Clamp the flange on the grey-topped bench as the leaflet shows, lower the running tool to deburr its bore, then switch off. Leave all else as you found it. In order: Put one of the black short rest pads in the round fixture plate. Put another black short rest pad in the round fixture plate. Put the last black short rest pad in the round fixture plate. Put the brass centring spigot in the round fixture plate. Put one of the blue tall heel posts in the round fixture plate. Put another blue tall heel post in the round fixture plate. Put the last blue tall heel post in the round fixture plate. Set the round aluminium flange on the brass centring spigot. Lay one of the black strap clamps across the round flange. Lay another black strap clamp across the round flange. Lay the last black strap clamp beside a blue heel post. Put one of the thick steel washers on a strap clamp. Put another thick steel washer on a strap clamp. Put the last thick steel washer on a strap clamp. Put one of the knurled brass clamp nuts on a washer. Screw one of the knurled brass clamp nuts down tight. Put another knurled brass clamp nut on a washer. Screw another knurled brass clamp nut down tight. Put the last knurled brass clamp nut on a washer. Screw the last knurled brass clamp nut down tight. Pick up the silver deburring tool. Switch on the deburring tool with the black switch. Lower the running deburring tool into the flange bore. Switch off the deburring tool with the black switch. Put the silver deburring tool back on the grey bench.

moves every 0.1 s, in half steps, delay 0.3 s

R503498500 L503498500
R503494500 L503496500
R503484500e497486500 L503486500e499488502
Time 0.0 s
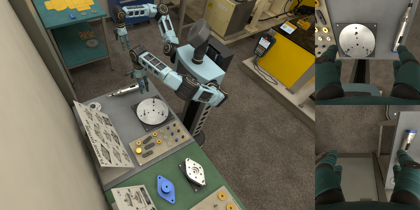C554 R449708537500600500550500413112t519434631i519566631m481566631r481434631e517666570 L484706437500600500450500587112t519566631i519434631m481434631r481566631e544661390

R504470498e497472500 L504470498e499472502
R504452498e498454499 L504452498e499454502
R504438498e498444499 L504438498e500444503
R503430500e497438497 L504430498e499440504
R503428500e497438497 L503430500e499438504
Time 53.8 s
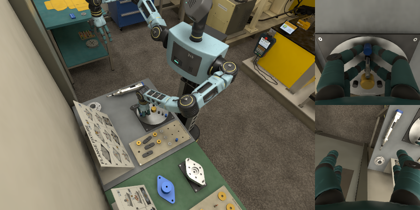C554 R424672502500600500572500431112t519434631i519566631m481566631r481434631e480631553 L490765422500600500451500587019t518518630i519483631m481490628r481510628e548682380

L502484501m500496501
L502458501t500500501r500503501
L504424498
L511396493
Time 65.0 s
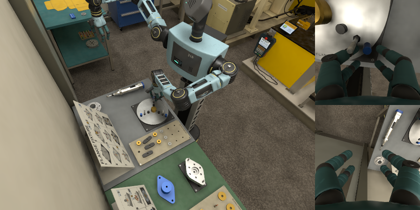C554 R424672502500600500572500431060t519462631i519538631m481538631r481462631e480631552 L511765460500600500439500579032t519524631i519476631m481476631r481524631e541686394

Re484528507
Re470554511
Re456582513
Re450592508
R501506493500496500500e447592498 L502492501
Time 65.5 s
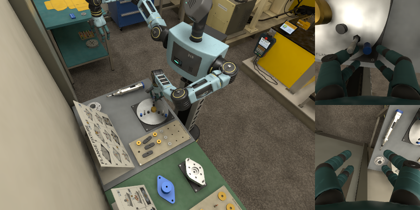C554 R424672502500600500572500431062t519461631i519539631m481539631r481461631e478634553 L512765460500600500439500579032t519524631i519476631m481476631r481524631e541686394

R496524476500486500500e449576486 L503466500
R489548454502472501500 L503436497
R481574432502456501500 L502404491
R476594416502446501500 L499392476
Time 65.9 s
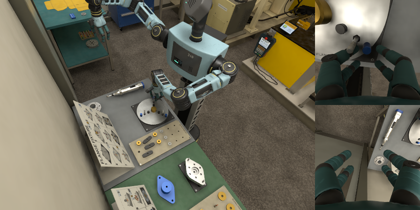C554 R423673501500600499573499432062t519461631i519539631m481539631r481461631e471647554 L511764460500600500439500579032t519524631i519476631m481476631r481524631e541685393

R473608405500438500500e426632426 L493410445500498500500
R469612399500436500500e438626418 L489438410
R469616394499432502500e451606412 L483466382498496499500
R469618386500430503500 L482482365
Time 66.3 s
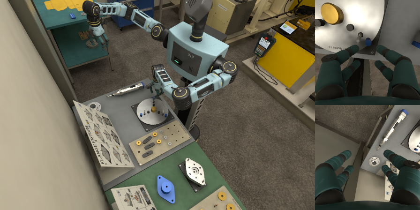C554 R420686490501600500588500452063t519461631i519540631m481539631r481461631e461662546 L511749457499600500439499579032t519524631i519476631m481476631r481524631e542678388

R469620386500428503500 L482492358498496499500
R467622387500426503500 L481496357
R465624388499426504500 L479498356
R467624389499426504500 L479498356499496502500
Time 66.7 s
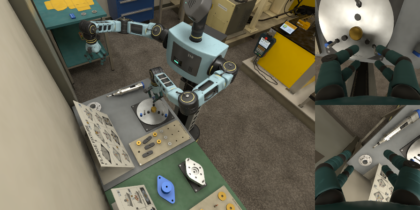C554 R414704474501600500599499486063t519461631i519540631m481540631r481461631e454678533 L508745439500600500437500578032t519524631i519476631m481476631r481524631e550674376

R468626391499426504500 L481498354
R469628394499426504500 L481498354499496502500
R469632399499428504500 L481498354498496499500
R470634408499428504500 L481500354498496499500
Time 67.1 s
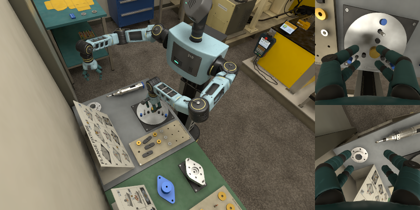C554 R409724457501600500597498525063t519461631i519540631m481540631r481461631e451687517 L504745416500600500436500577032t519524631i519476631m481476631r481524631e560672366

R474632424499434504500 L479506356
R479626441499444504500 L481516360499496502500
R486612460499460504500 L485542381
R492594478 L490568406499496502500
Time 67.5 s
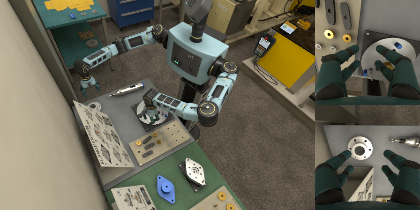C554 R404742444502600501583498555063t519461631i519540631m481540631r481461631e451691505 L501745397500600500435500576032t519524631i519476631m481476631r481524631e566671362

R496564489 L494584441
L498584467
R499514502497500503500 L500562487
hold
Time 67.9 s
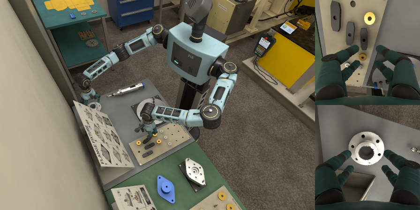C554 R402760437501600501570499572063t519461631i519540631m481540631r481461631e454694492 L498754378500600501433500574032t519524631i519476631m481476631r481524631e570675361

hold
hold
hold
hold
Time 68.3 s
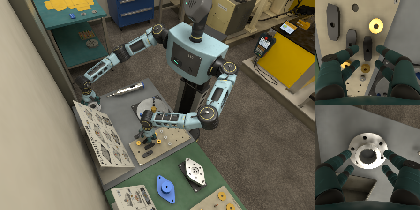C554 R402762437500600500570500572063t519461631i519540631m481540631r481461631e455695492 L498761376500600500433500574032t519524631i519476631m481476631r481524631e569679362

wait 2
R506496502
R509494502
hold
R506496502
hold
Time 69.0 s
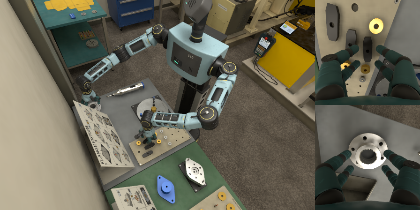C554 R402762437500600500570500572063t519461631i519540631m481540631r481461631e455695492 L498761376500600500433500574032t519524631i519476631m481476631r481524631e569679362

hold
R502516501
R502530501
R502540501
R502536501
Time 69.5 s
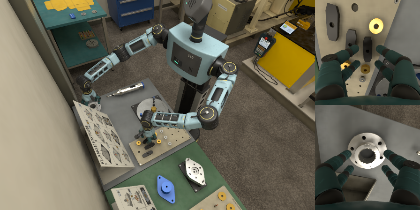C554 R402762437500600500570500572063t519461631i519540631m481540631r481461631e455695492 L498761376500600500433500574032t519524631i519476631m481476631r481524631e569679362

hold
hold
R503502503
hold
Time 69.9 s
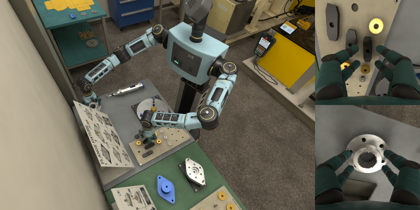C554 R402768437500600500570500572063t519461631i519540631m481540631r481461631e456696490 L498761376500600500433500574032t519524631i519476631m481476631r481524631e569679362

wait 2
Rt500512500i500488500m500488500r500512500
hold
Rt500512500i500488500m500488500r500512500
R504498501t500502499i500496499m500496499r500504499
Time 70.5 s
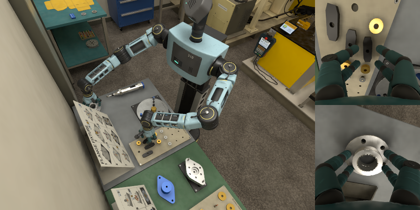C554 R402769437500600500570500572062t519461631i519540631m481539631r481461631e456696490 L498761376500600500433500574032t519524631i519476631m481476631r481524631e569679362

Rt500511497i500482495m500482495r500518495
Rt500521493i500467488m500468488r500532488
Rt500525491i500462484m500462484r500538484
Ri500463485m500464485
R504486501500498500500r500536485
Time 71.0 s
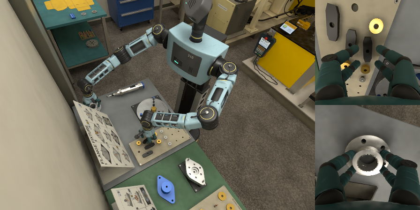C554 R402769437500600500570500572045t519470631i519531631m481530631r481470631e456697490 L498761376500600500433500574032t519524631i519476631m481476631r481524631e569679362

R504466501t499523493m500464485
R507438501500494500500
R510410500500490500500
R524388499500486500500
R543378499500484500500
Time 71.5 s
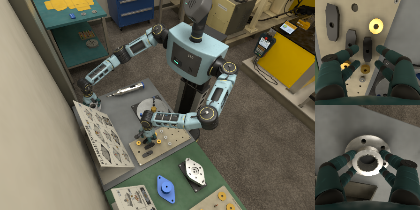C554 R402767437500600500569500572042t519471630i519530631m481530631r481471631e455696491 L498761376500600500433500574032t519524631i519476631m481476631r481524631e569679362

R571390499501482498500
R598418498501480498500
R623450498501480498500
R638474497501480498500
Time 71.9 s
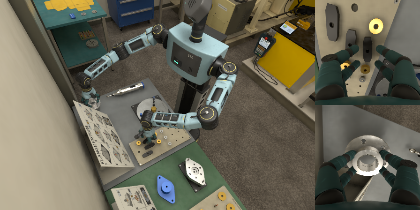C554 R405751437499600499564501577042t519471630i519530631m481530631r481471631e452693499 L498761376500600500433500574032t519524631i519476631m481476631r481524631e569679362

R646488496501480498500
R649494496501480498500
R650496494500480497500
R650498494501480496500
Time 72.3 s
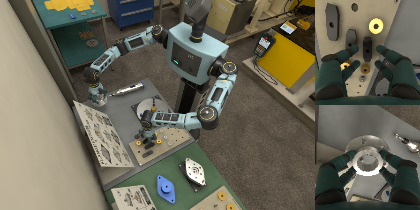C554 R422743436499600500556501583042t519471630i519530631m481530631r481471631e453694508 L498761376500600500433500574032t519524631i519476631m481476631r481524631e569679362

R650498494501480496500
R650498494501480496500
R649498493500480497500
R647498495501480498500
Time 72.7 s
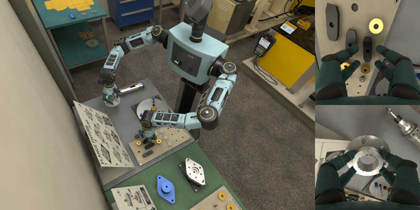C554 R444743435499600500547501588042t519471630i519530631m481530631r481471631e454696511 L498761376500600500433500574032t519524631i519476631m481476631r481524631e569679362

R647498495501480498500
R650498494501482498500e507516457
R650498494500482497500e502504447
R650498494500480497500e498496436
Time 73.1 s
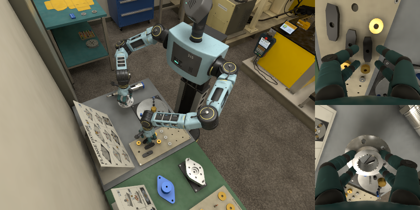C554 R466743434499600500538500593042t519471630i519530631m481530631r481471631e456700508 L498761376500600500433500574032t519524631i519476631m481476631r481524631e569679362

R646502496500480497500e503498430
R643508497501480498500e508500421
R622524497500482500500e512502429
R589546499500486500500e514510452
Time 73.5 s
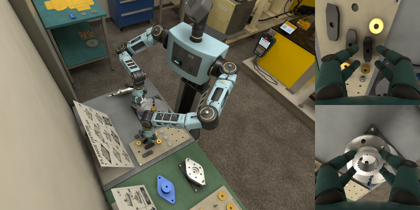C554 R488743433499600500528500596042t519471630i519530631m481530631r481471631e457701500 L498761376500600500433500574032t519524631i519476631m481476631r481524631e569679362

R555560499
R530564501500494497500
R513552503
hold
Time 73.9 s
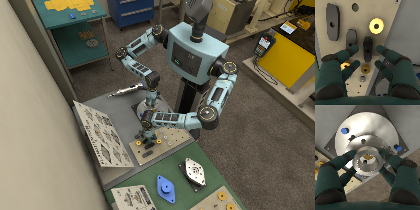C554 R505747433499600500520500598042t519471630i519530631m481530631r481471631e459702491 L498762376500600500433500574032t519524631i519476631m481476631r481524631e569679362

hold
hold
hold
hold
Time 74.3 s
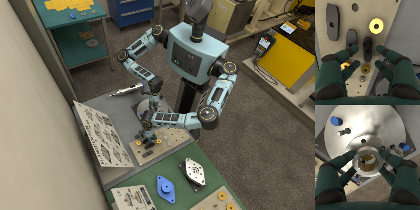C554 R508755433500600500518500598042t519471630i519530631m481530631r481471631e460704492 L498761376500600500433500574032t519524631i519476631m481476631r481524631e569679362

hold
hold
R500498500
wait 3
R502498501
hold
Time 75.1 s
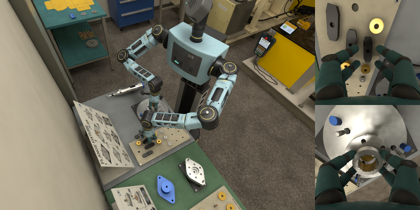C554 R508755433500600500518500598042t519471630i519530631m481530631r481471631e460704492 L498761376500600500433500574032t519524631i519476631m481476631r481524631e569679362

hold
R502500501
R503502500
R503508500
R503514500
R502520501
R502522501
R500516503
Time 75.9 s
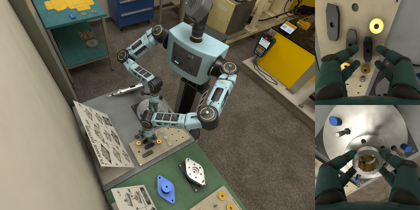C554 R508756432500600500518500598042t519471630i519530631m481530631r481471631e460704492 L498761376500600500433500574032t519524631i519476631m481476631r481524631e569679362

hold
R502502501
hold
hold
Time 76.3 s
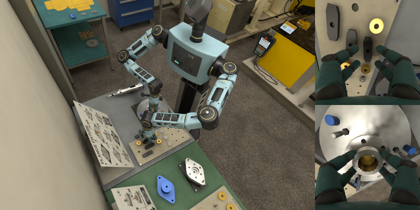C554 R508760432500600500518500598042t519471630i519530631m481530631r481471631e461705493 L498761376500600500433500574032t519524631i519476631m481476631r481524631e569679362

R502502501t500517495i501471490m501472490r501528490 L500510503500498500500t500499500i500501500r500499500
R502498501t500506499i500490498m500490498r500510498 L498518506t500495499i500506499m500506499r500494499
R502476501t500499500i500501500m500501500r500499500 L498524506t500499500i500501500m500500501r500499500
R499450504t500497500i500503500m500503500r500497500 L499522504t500495499i500507499m500506499r500494499
R486424514499494502500t500495500i500505500m500505500r500495500 L500518503t500501500i500499500m500499500r500501500
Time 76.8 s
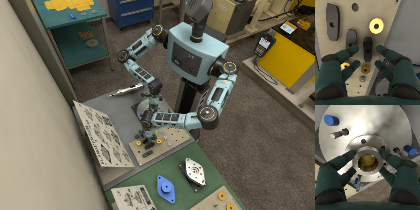C554 R508760432500600500518500598043t519471630i519530631m481530631r481471631e461705493 L498762376500600500433500574032t519524631i519476631m481476631r481524631e568680363

R470414530499488502500t499493500i500506500m500506500r500493500 L502514501
R445432551502478501500t499494501 L502510501
R421456570502472501500i500503500r500496500 L502510501
R405480583503468500500t500499501i500501500m500501500 L500510503
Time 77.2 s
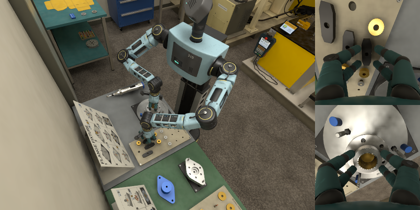C554 R507753433500600500517500599051t519467630i519534631m481534631r481467631e458702493 L498766376500600500432500574025t519521631i519480630m481480630r481520630e567681364

R398490589500468500500 L499510504
R396496591502468501500
R395498592502468501500 L500504503
R396498591502466501500
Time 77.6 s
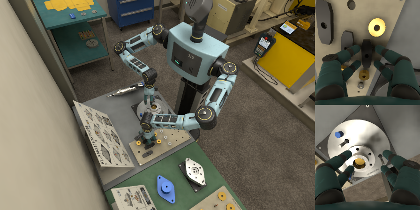C554 R495746443500600500503500600059t518462631i519538631m481537631r481462631e453693510 L498767376500600500432500574028t519522631i519478631m481478631r481522631e567682364

R396498591502466501500 Lm500500501r500500501
R395498589502466501500
R395498589502468501500 Lt500500501i500500501r500501501
R400498586500470500500
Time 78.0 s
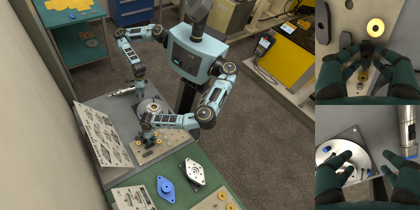C554 R479745457500600500485500599059t519462631i519538631m481537631r481462631e454681531 L497768377500600500432500574028t519522631i519478631m481478631r481522631e567682364

R407498581500470500500 Lm500501500
R418502570500474500500 Li500501500
R430504559502478501500
R454504540502486501500 Lt500500499
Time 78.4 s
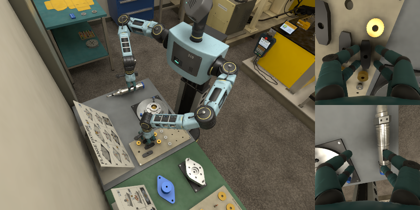C554 R463745470500600500469500595059t519462631i519538631m481537631r481462631e460669545 L497768377500600500432500574029t519522631i519477631m481477631r481521631e567682365

hold
hold
Li500501499
hold
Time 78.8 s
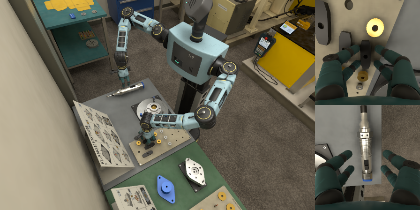C554 R452746479500600500458500591059t519462631i519538631m481537631r481462631e464664550 L497768377500600500432500574028t519522631i519477631m481477631r481522631e567682364

Lt500500501m500502500r500502500
hold
hold
Li500500501r500501500
